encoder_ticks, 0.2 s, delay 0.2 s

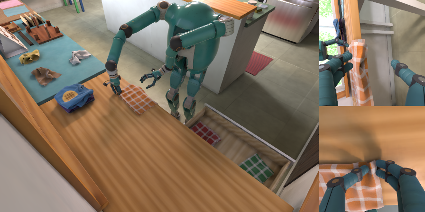R joints 76 41 -80 52 -89 71 -51, 581 -256 796, 0 2 -100, -23 -97 -1, 14, tips 0 -15 144, 12 16 145, -12 15 146. L joints 100 -19 -138 89 -164 77 -26, 366 -172 764, 79 -44 -43, -37 22 -90, 80, tips 0 49 146, 12 -48 147, -12 -48 147. Torso joints 488. Base. Camera 1222 575 1761, -54 -39 -74, -58 82 0
2909,2510,1138,2635,1032,2860,1468,14,0,-15,144,12,16,145,-12,15,146,3184,1829,476,3066,177,2923,1752,80,0,49,146,12,-48,147,-12,-48,147,488,0,0,2048

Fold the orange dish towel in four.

2907,2508,1136,2631,1031,2859,1467,0,0,6,135,12,-2,139,-12,-3,139,3185,1830,477,3066,177,2923,1752,80,0,49,146,12,-48,147,-12,-48,147,488,0,0,2048
